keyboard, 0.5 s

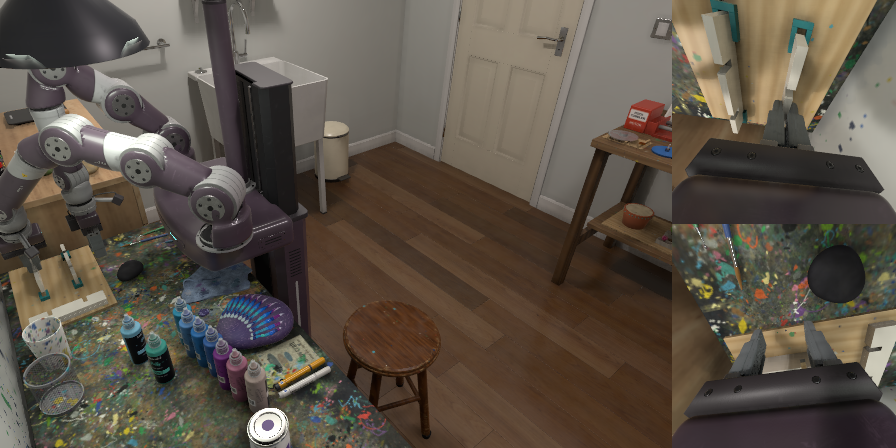R -668 764 1028, 1 100 -1, 60 -1 -80, 55. L -803 764 948, -15 97 20, -80 0 -59, 8. Base. Camera 829, 0 56 83, 100 0 0

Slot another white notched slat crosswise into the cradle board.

L> f2 s1 i3 x8
